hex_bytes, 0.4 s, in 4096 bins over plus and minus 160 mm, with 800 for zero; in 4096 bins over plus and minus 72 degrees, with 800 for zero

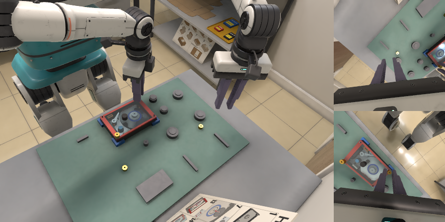R -44 576 522, 0 100 0, 23 0 97, 19. L 208 498 436, 0 100 0, -100 0 -5, 24. Base. Camera 634, 7 78 62, 100 -9 0

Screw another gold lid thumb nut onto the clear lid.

7DC6BB6AA8027FD6DFCFD800800800800800800D06800800800
